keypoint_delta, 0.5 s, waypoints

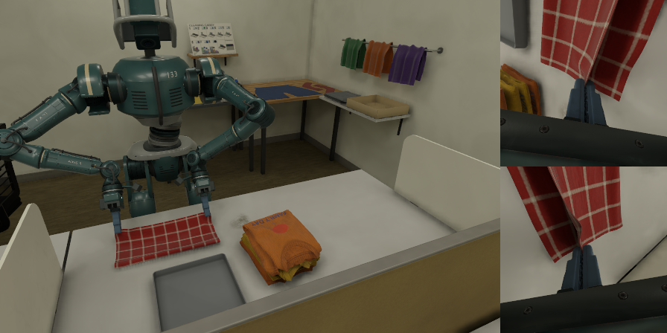R -451 659 811, 19 79 -58, 26 -61 -75, 2. L -161 662 909, 20 79 -58, -25 61 75, 2. Base. Camera 706, 0 46 89, 100 0 0

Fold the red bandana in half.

R494517519498503504500498498 L495516517501497497499502504
